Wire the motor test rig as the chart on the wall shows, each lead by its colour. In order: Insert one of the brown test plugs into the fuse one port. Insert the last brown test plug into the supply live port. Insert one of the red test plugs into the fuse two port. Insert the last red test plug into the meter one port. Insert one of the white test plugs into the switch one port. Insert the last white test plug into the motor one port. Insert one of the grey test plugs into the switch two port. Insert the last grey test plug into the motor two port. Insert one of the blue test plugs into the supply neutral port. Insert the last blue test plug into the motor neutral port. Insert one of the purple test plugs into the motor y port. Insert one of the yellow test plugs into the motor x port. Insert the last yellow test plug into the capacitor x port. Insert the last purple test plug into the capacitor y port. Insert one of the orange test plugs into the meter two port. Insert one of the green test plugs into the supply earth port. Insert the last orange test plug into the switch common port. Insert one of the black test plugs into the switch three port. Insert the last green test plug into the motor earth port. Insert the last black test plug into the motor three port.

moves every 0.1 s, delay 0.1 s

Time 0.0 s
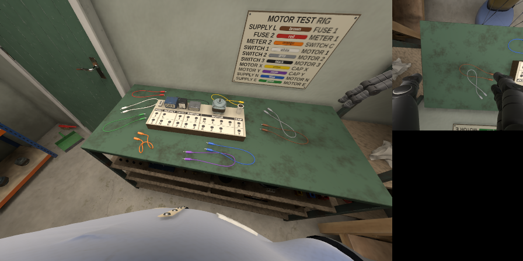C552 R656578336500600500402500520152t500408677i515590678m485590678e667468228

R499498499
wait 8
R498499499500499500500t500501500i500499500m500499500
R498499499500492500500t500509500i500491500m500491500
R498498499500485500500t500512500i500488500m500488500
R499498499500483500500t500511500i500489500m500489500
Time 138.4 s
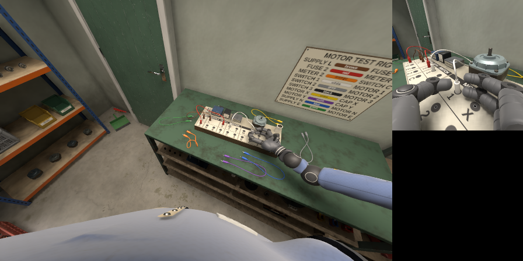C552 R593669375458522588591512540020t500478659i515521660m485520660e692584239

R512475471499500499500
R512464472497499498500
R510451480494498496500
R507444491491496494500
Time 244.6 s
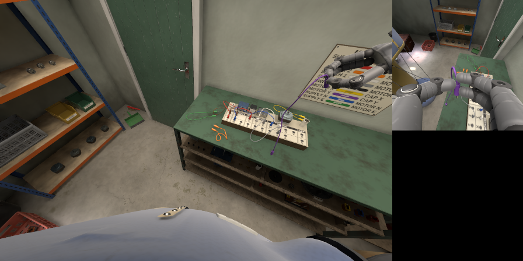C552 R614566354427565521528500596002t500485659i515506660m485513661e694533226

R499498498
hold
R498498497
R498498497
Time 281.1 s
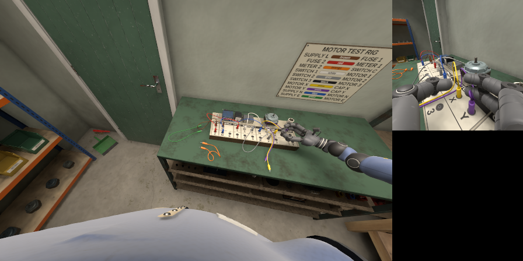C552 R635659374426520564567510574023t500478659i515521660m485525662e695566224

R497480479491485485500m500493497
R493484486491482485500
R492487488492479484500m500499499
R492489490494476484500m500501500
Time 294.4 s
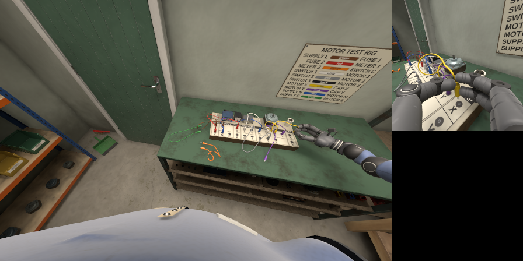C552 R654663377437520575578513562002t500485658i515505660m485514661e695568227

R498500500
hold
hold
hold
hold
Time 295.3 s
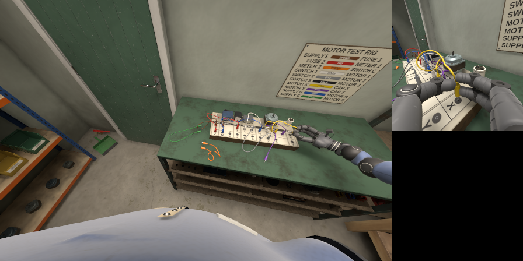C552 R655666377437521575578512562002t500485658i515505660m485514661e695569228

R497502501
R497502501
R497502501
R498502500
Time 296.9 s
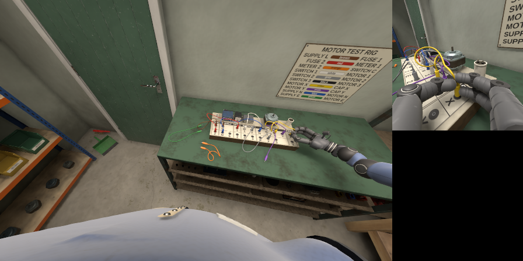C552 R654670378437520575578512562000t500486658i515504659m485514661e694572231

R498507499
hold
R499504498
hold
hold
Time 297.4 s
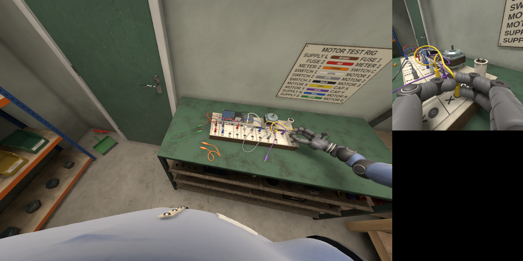C552 R655671378437520575578512562000t500486658i515504659m485514661e695572232

R499501498t500513493i500491494m500487493
R499499498t500505497i500501498m500495496
R500498497t500495500i500513500m500504498
Rt500492501i500516500m500507499
R500498497t500491502i500516501m500507500
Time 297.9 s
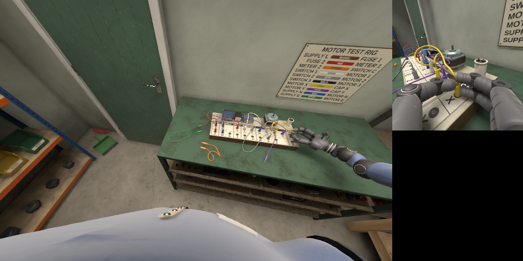C552 R654671377437521575578512561006t500484658i515510659m485515659e694572230

Rt500494501i500509501
R499497498t500498500i500503500m500502500
hold
Rt500501500i500499500
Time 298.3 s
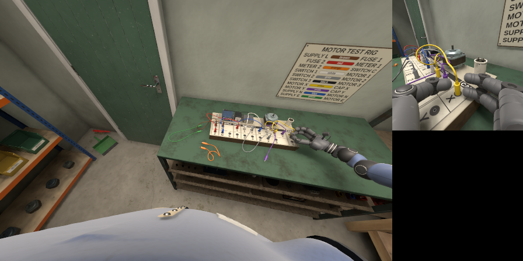C552 R655671377437521575578512562022t500477659i515521660m485521660e694571230

hold
hold
R501497497
R504496493
R510492486
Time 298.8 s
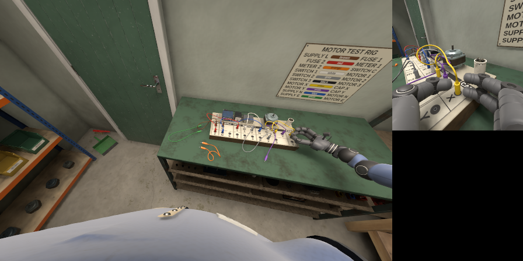C552 R656670375437521575578512562020t500478659i515521660m485521660e694571229

R516486479
R520474474499500498500
R518463476497499497500
R511454483495497495500
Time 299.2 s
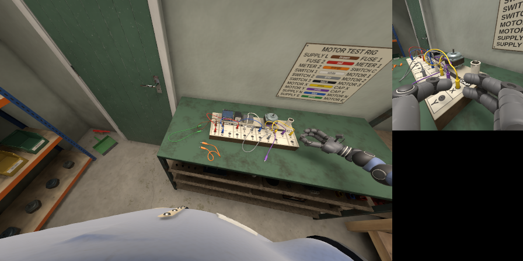C552 R664660365438524575578512561020t500478659i515521660m485521660e695564214

R503451492493495493500
R498453496492493491500
R495458498492488490500
R493462498492485490500
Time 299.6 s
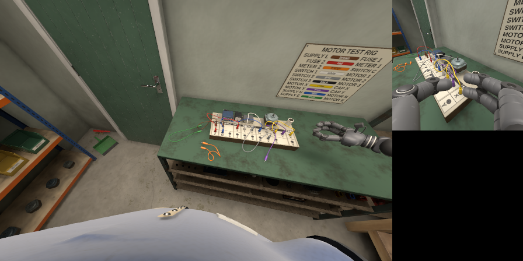C552 R665641363434539565573509568020t500478659i515521660m485521660e695557204

R491464499492483490500
R489467498492481489500
R488472497493478487500e504490547
R486475497494476487500e501485557
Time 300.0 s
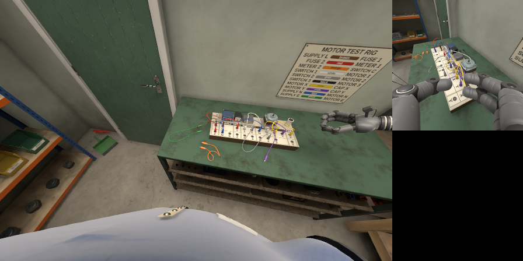C552 R661629361428555542554507584020t500478659i515521660m485521660e695555214

R486473498494475486500e500480564
R487479499496478488500
R488487497497480490500
R489492496498482491500
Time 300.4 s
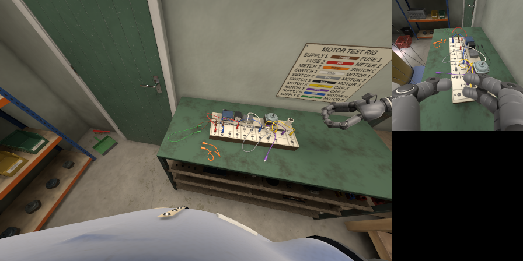C552 R656621358430569516526504597020t500478659i515521660m485521660e695547234

R488493497499483491500
R488492498499483491500e492479540
R488493498499482491500e490472541
R488494498500481491500e488466539
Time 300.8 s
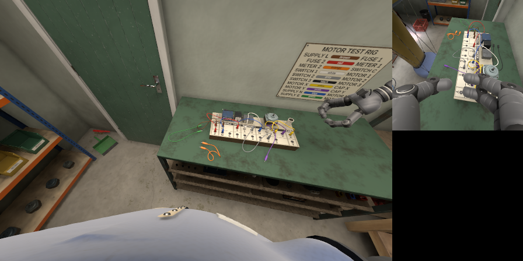C552 R652618357437578499501503600020t500478659i515521660m485521660e692538248

R487495497501480491500e487462534
R487496496502480491500e486463530
R487496495502481491500e486467527
R486497495503478490500e485470527
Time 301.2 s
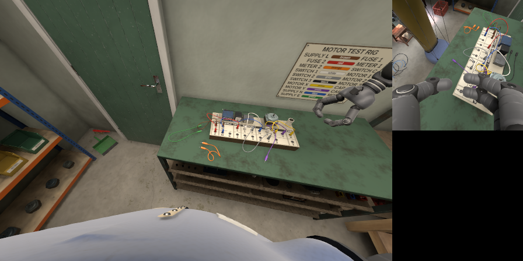C552 R648617355451586484472502596020t500478659i515521660m485521660e687523259

R480498492507466487500e483467527
R473497489511456485500e483467522
R470497487514451486500e488473510
R471497486516450489500e494482499
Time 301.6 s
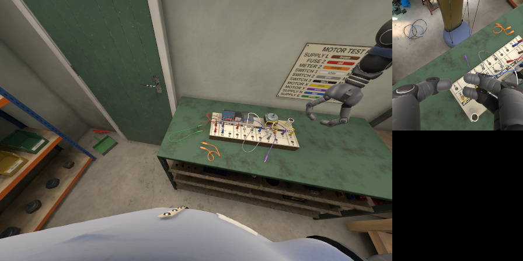C552 R639617350483596478421500562020t500478659i515521660m485521660e681509266

R473498485516451493500e501490488
R475498485516451497500e506498479
R475499486515449500500e511506472
R476499486513449502500e513513470
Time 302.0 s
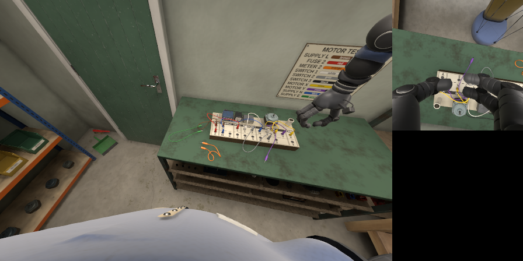C552 R628617345500600497401500488020t500478659i515521660m485521660e683507258

R477499487510451504500e513515471
R477499489508451505500e511515474
R477502489505451505500e508513483
R478504489502451504500e504509494
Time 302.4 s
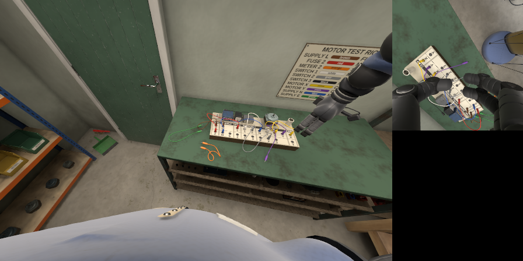C552 R618618340493600507437501422020t500478659i515521660m485521660e687511250

R480510491501452503500e500504505
R480519491500451502500e498501513
R482530492500451501500e496503522
R485540493500451500500e495506528
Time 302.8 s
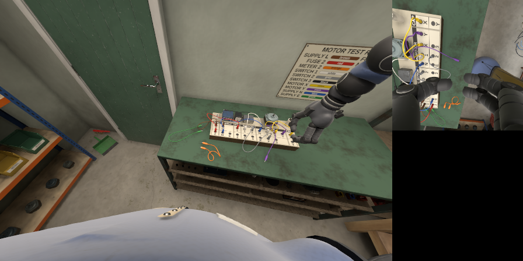C552 R610627337488599499508500400020t500478659i515521660m485521660e685511257

R490549495501453500500e494511531
R493556496501457501500e493516533
R495559498500463501500e493520535
R498557499501471500500e494522531
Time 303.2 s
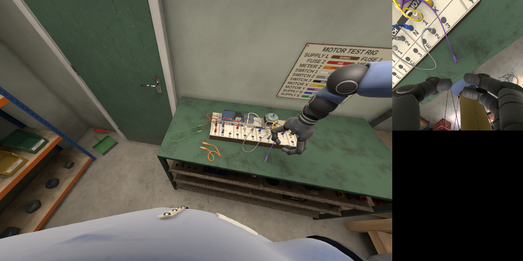C552 R607652335491599491568499427020t500478659i515521660m485521660e681516274

R499547499501479500500e498527522
R499531498501487500500e503530509
R499516498501493500500e505522501
R499505499
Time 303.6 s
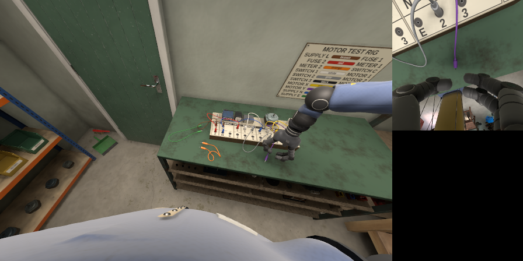C552 R607668334493599489583499445020t500478659i515521660m485521660e680526281

R499499499501500500500
hold
hold
R499503502503499498500e503509498
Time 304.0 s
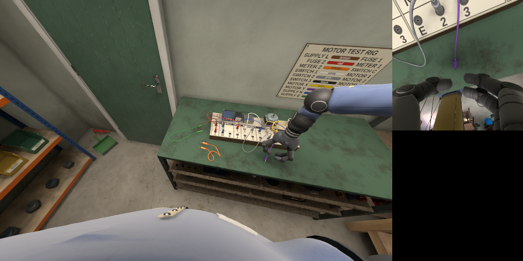C552 R607669335493599490583500445020t500478659i515521660m485521660e680527281

R500510506507499495500e505520498
R501520510512498492500e507531497
R502529513517497490500e506537498
R502529513516497491500e504534500
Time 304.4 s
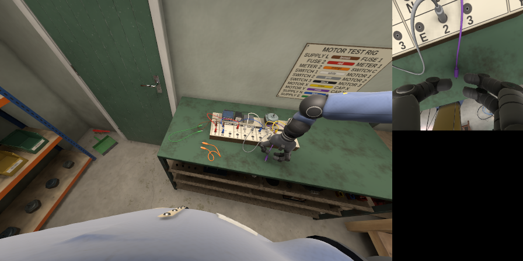C552 R608677340504600506585500448020t500478659i515521660m485521660e682538281

R501525509511498494500e504534498
R501519506506499496500e504530495
R501513502
R500506500e504514494
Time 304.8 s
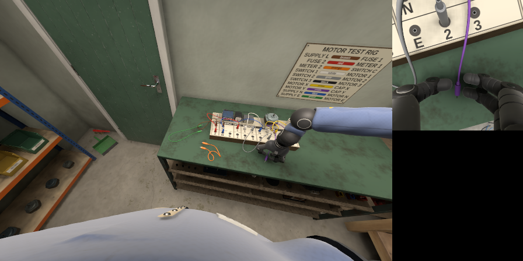C552 R609687343510598516586499450020t500478659i515521660m485521660e682549282

R499501500e504510494
Re503504496
hold
hold
